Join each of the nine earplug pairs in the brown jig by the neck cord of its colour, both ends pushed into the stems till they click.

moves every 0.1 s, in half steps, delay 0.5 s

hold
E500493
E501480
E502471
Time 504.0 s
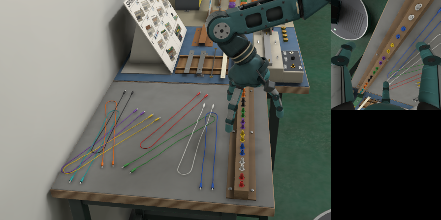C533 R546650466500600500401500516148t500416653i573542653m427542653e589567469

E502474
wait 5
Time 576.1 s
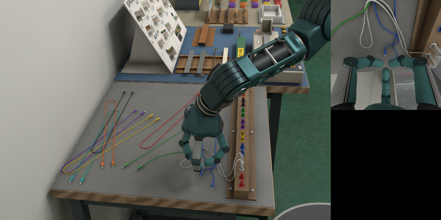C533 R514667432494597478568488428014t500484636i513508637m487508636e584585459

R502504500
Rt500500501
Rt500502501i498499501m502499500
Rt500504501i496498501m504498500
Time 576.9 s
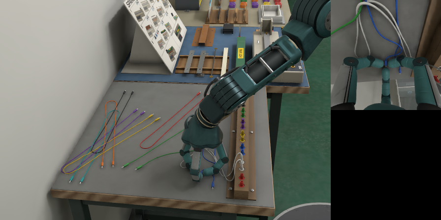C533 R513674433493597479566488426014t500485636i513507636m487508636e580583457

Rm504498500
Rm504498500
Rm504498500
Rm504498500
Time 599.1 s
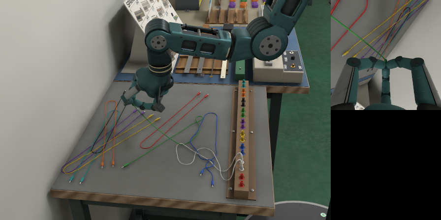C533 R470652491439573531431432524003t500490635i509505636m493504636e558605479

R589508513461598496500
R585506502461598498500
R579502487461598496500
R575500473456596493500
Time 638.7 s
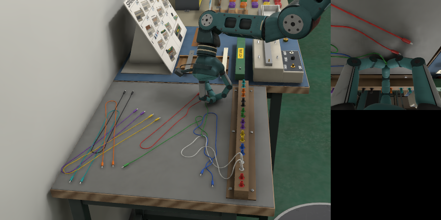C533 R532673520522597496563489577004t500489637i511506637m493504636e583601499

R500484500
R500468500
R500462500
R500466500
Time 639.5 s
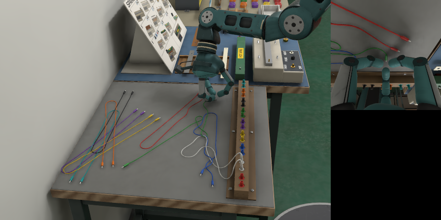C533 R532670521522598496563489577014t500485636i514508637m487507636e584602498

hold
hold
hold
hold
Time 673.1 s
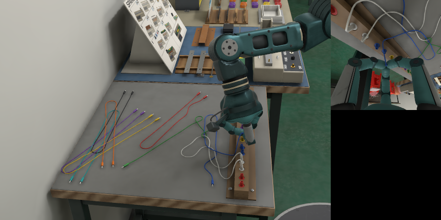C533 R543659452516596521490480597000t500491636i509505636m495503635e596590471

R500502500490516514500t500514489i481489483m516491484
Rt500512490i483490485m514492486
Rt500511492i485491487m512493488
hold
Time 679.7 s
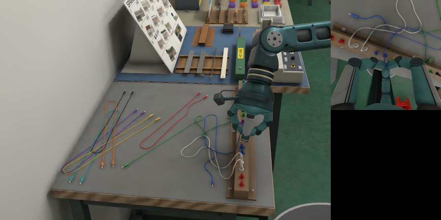C533 R543659451484599503535503594000t500492636i509505636m495503635e621593476

R500500500
R498502500
R489510498
R483518495500500498500
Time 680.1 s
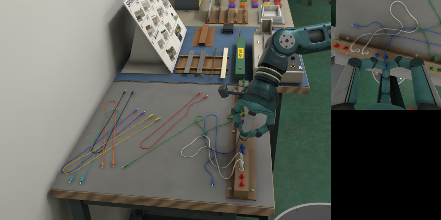C533 R543659450476597499543512590000t500492636i509505636m495503635e628592477

R487520496
R496518499
R500514500
R502510500
R502506502
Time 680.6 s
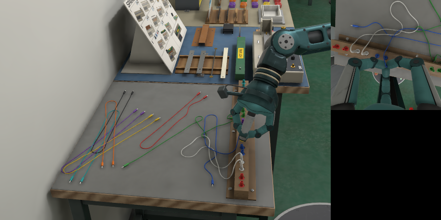C533 R542659450476597499543512590000t500492636i509505636m495503635e627592477

R505504503
R505506503t500512492i482490485m514492487
R504508501t500513490i481489482m516491484
R502508502t500514489i479488480m517490482
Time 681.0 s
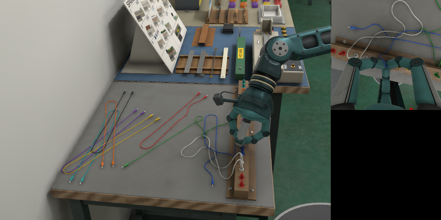C533 R540663450477597499543512590000t500492636i509505636m495503635e625593477

R502510502
R500510500t500514490
R502512500
R502512500
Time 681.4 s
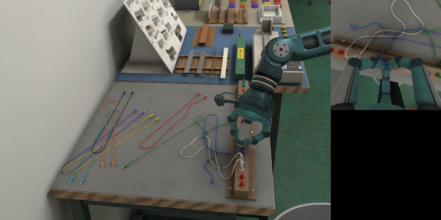C533 R541664450476597498543512590000t500492636i509505636m495503635e625593477

R502514502
R502516502
R502516502
R502516502
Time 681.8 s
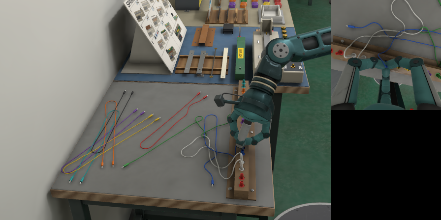C533 R541665450476597498543512590000t500492635i509505635m496502635e625593477

R502516502
hold
Rt500515490i480489483
Rt500511493i485491488m513493488
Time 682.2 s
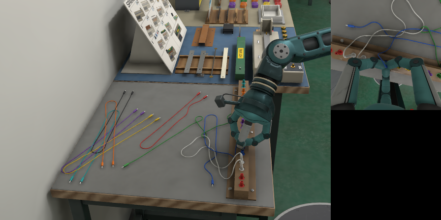C533 R541665450476597498543512590000t500492635i509505635m496502635e625593477

R502512502t500504498i494497497m505497497
R502510500t500499500i499500500m499500500
R500508500t500499500i501500500
R500506500t500498500i501501500m498501500
R500504500t500498500i501501500m497502501
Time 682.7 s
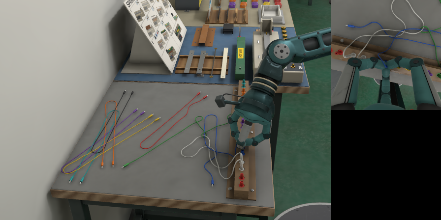C533 R541665450475597498543512590000t500492635i509505635m496502635e625593477

R500500500500500498500t500497500i502501500m496502501
R498494498500500488500m495503502
R496490499502500475500
R494490501503500469500t500500501m495503501
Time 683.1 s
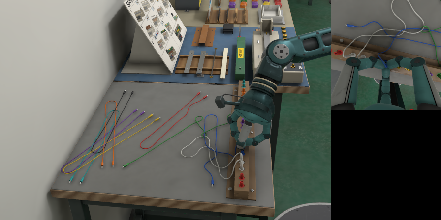C533 R541665450476597498543512590002t500489635i510506635m495503634e625593477

R494492501501500469500t500500501m496502501
R498494500501500482500i500500501
R500498500501500494500t500499501
hold
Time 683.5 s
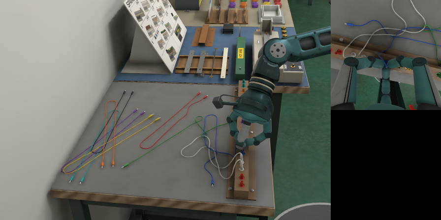C533 R541665450483598499543509590008t500486635i512507635m492505635e623593476

Rt500502501i498499500m502499501
Rt500505500i496498500m504498501
R500500500t500505500i496498500
Rt500505500i496497500m505497500
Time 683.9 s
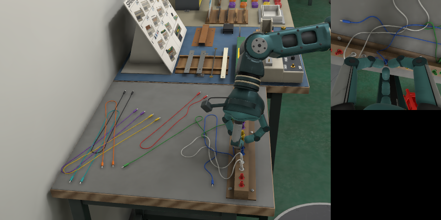C533 R541663450500600500544500590012t500486636i512507636m488507636e613593475

Rt500499500i500500499m505497500
Ri501500499
Rt500507495i491495493m507496494
Rt500514491i484491487m513493487
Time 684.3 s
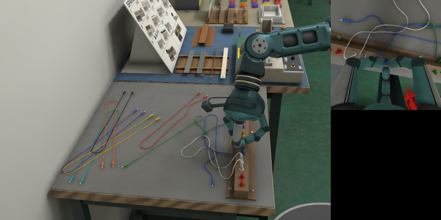C533 R541663450500600500544500590007t500489637i510506637m490506637e613593475

Rt500517487i479488481m517490481
R500504500
R500508500
R502510502
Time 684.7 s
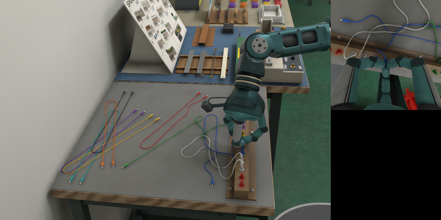C533 R541663450500600500544500590003t500489637i510506636m495503637e613593475

R502510502m516491483
R504512501
R504514501
R506518501
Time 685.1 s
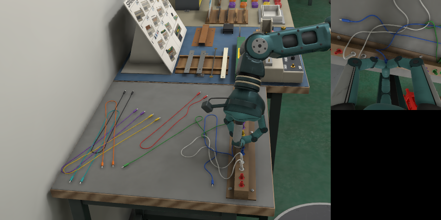C533 R541664450500600500544500590000t500491637i509505637m495503635e613593475

R506520501
hold
R507518503
hold
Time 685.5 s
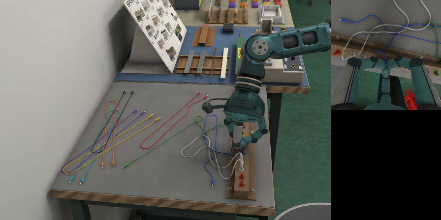C533 R541664450499600500544501590000t500491636i509505637m495503635e613593475

hold
Rt500514490i482489484m515491486
Rt500512492i485491487m512493489
Rt500510494i487492490m510494492
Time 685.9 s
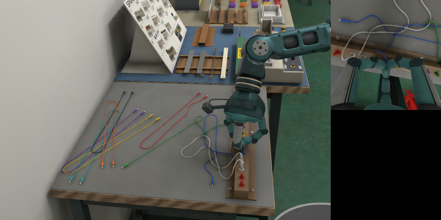C533 R541665450499600499544501590000t500491635i508505636m495503634e613593475

Rt500509495i488493492m508495494
R508512501t500508496i489494493m507496495
R508506501i490494493
R506496501t500507497i491495494m506497496
R506484501t500507496
R506470501m505497496
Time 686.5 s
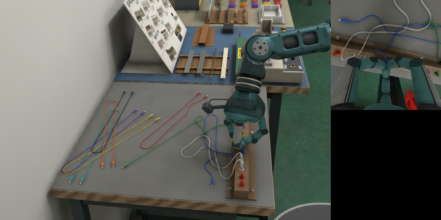C533 R541665450499600499544501590000t500491635i509505636m495503634e613593475

R502464502t500506496i492495494
R500478500
R498494500
R498500500
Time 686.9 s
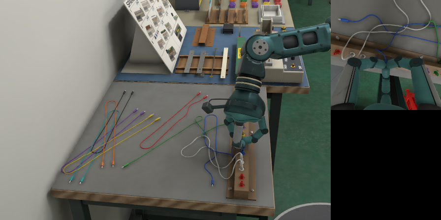C533 R541664450499600500544500590000t500491636i509505637m495503635e614593475

hold
R500496500500498500500
R500480498500492500500
R495466497498480502500
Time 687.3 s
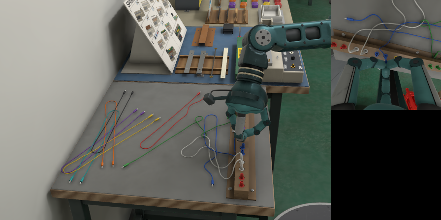C533 R542658450499600500544500590000t500491636i509505637m495503635e615593475

R489476494497450507500
R482494489496420513500
R479506485496404515500
R477508484499398516500
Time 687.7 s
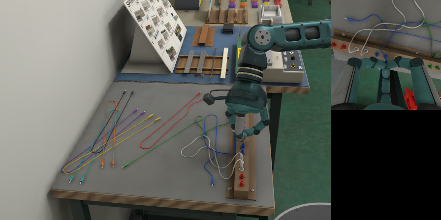C533 R542658450500600500544500590000t500491636i509505637m495503635e615593475

R477508484501396518500
R477508484503396518500
R477508484505396517500
R477508484507396519500
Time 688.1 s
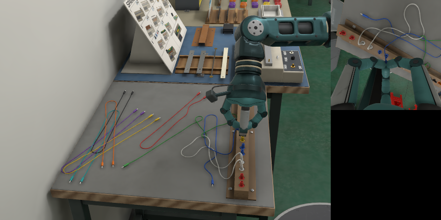C533 R540654449495600497509503600000t500491636i509505637m495503635e610593475

R477508484509396519500
R477508482511398518500
R477508482513398518500
R477508484513396520500
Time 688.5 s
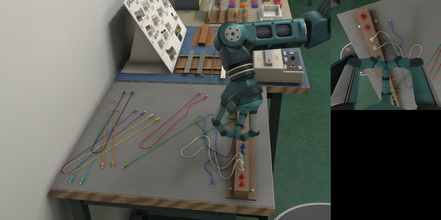C533 R535655445486599490436499577000t500491636i509505637m495503635e597591473

R477508484513396520500
R477508484515398518500
R475508482515396518500
R477508482515396518500
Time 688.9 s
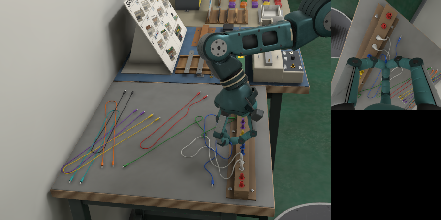C533 R530657442482597484402484509000t500491636i509505637m495503635e586587468

R477508484513398518500
R477508484513398518500
R477508484513396516500
R477510484511396514500
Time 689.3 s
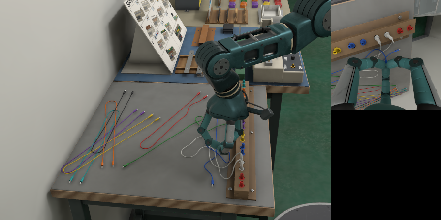C533 R524659438483596480428474436000t500491636i509505637m495503635e582584462

R479510485508404513500
R482510487506414511500
R486510490501436508500
R491510495499460506500
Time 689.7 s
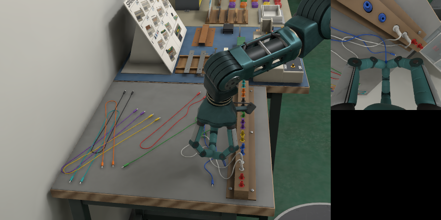C533 R519661434487597478498477403000t500491636i509505637m495503635e583584459

R496506499499480504500
hold
hold
B501500500
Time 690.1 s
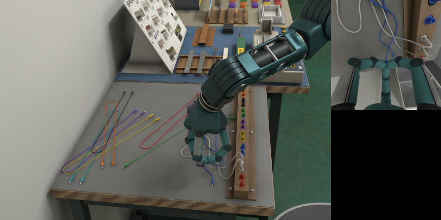C533 R515663431495597478560486421000t500491636i509505637m495503635e585585459

B509500500
B521500500
B528500500
B524500500
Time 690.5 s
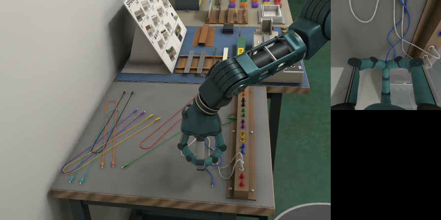C533 R514664430497597478579488440000t500491636i509505637m495503635e586586460

hold
hold
hold
R512494498
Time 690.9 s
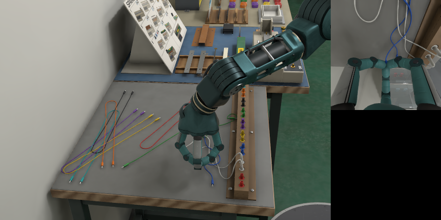C533 R511664430496597478579489440000t500491636i509505637m495503635e582586461

hold
hold
hold
hold
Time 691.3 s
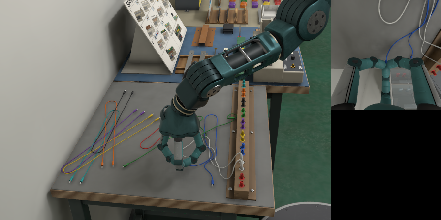C533 R502665432498597477579488440000t500491636i509505637m495503635e575586462

hold
R506498499
R502510500
R500524500
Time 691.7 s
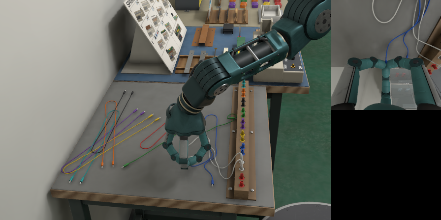C533 R504665432497597477579489440000t500491636i509505637m495503635e576586462

R502528500
R504522499
R504512499500500502500
hold
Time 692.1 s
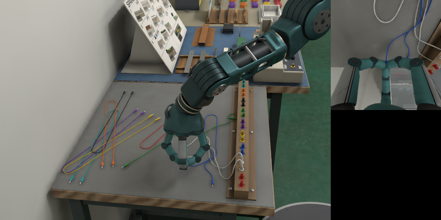C533 R504664432497597477579489440000t500491636i509505637m495503635e575586462

hold
hold
hold
hold
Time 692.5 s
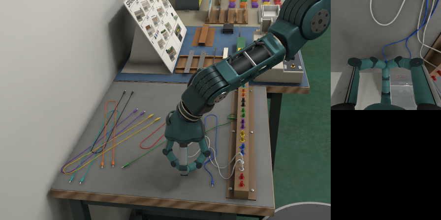C533 R504669432497597477579488440000t500491636i509505637m495503635e574585461

R500506500
R500514500
R500516500
R500516502t500504497i494497496m503498497
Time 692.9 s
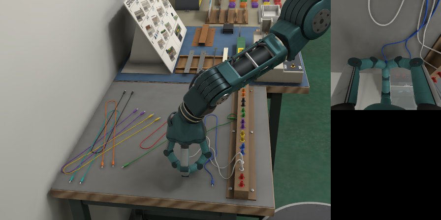C533 R505670431496597477579489440000t500491636i509505637m495503635e574585461

R500510500t500501499i498499499m501499499
Rt500499500i501500500m499500500
Rt500499500i501501500m499501500
Rt500498500i502501500m498501500
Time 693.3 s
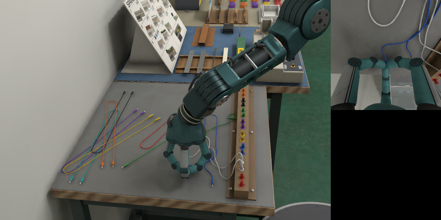C533 R504672431496597477579489440000t500491636i509505637m495503635e573584460

Rt500497500i502501500m498501500
Rt500496500i504502500m495503500
Rm495503501
hold
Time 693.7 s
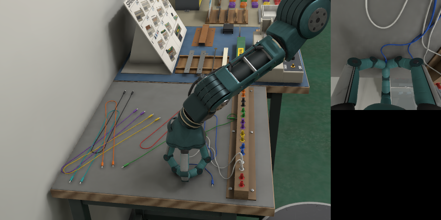C533 R504674431496597477579489440002t500490637i509505637m494503635e572584460

Rm497502501
hold
hold
R500496500i500500499
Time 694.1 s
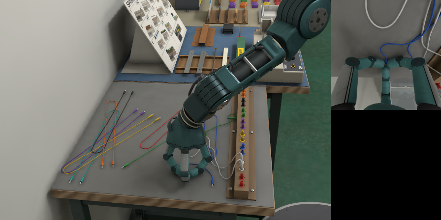C533 R504674431496597477579489440008t500486637i512507637m492505635e572584460

R498482500
R498466500498500500500
R500458500496500501500
R502460502494500501500
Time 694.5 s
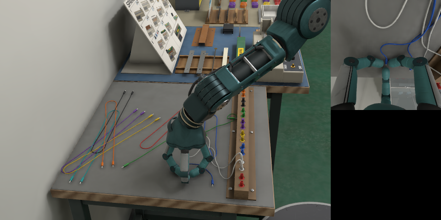C533 R504674431496597477579489440014t500485637i514508637m487507636e572584460

R502476500
hold
hold
hold
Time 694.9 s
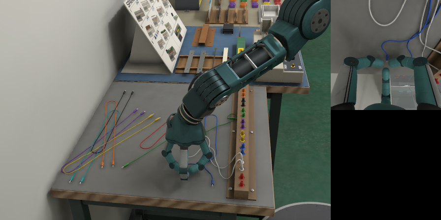C533 R504670431496597477579489440014t500485637i513508636m487508637e574585461

hold
hold
R501518506500504498500
R504536510500506498500
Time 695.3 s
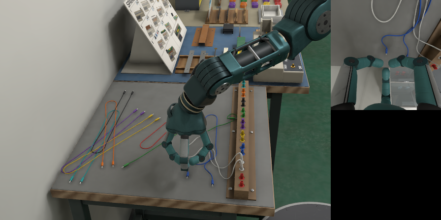C533 R505664431496597475579488440014t500485637i513508636m487508637e578587463

R503538508500506500500
R501532506500506500500
R501524504
R500516502
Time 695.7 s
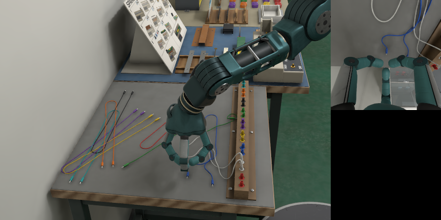C533 R504665431496597475579488440014t500485637i513508636m487508637e578587463

R500508500
hold
Ri500500501
hold
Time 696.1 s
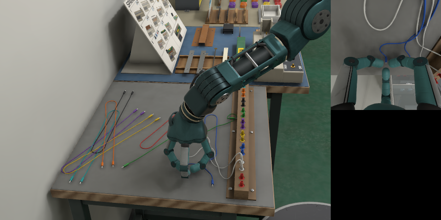C533 R505672433496597474576487437014t500485637i513508636m487508637e575585462

Rt500499501
hold
hold
hold
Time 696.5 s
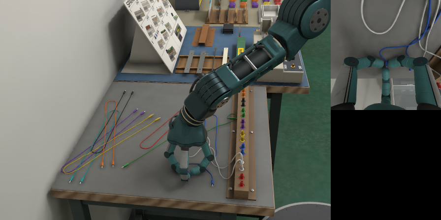C533 R505674433495597474576487436014t500485636i513508636m487508637e574585461

hold
Rt500500501i500500501m501499500
Rt500504501i496498501m504497500
hold
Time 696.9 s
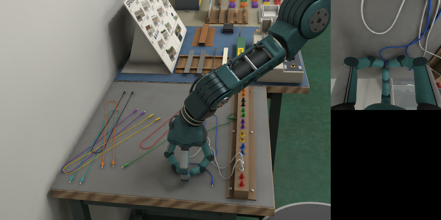C533 R505674433495597475576487436014t500485636i513508636m487508637e574585461

Rt500505500i496498500m505497500
Rt500505500i496497500m505497500
Rt500499500i499500500m502499500
Rt500501498i497498497m503499497
Rt500503496i494497495m505497495
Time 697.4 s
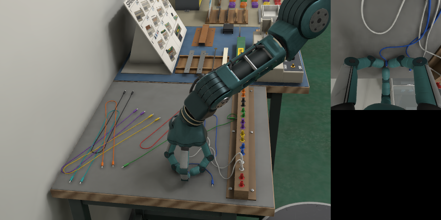C533 R505674433495597475576487436011t500486636i512507636m488507637e574585461

Rt500505496i493496494m507496494
Rm506496495
hold
hold
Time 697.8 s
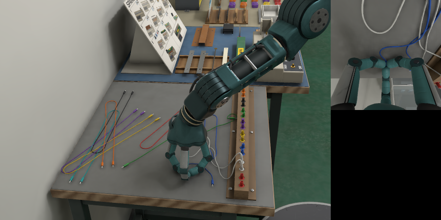C533 R505674433495597474576487437004t500490638i510506638m491505637e574585461

R500492500
R500480500
R500460500
R500444500498502500500
